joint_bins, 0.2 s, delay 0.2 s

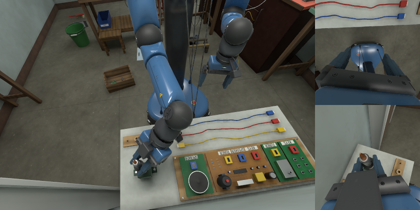R joints -9 27 68 -42 -77 71, 670 -269 150, 37 -60 -71, -85 -52 0, 33. L joints -25 -5 120 4 -109 -165, 378 63 146, 7 -11 -99, -20 -98 9, 94. Torso joints 726. Base. Camera 750 -182 637, -52 0 -85, 10 99 -7

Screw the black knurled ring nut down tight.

127 145 98 128 120 155 62 128 128 129 128 128 128 255 128 128 128 128
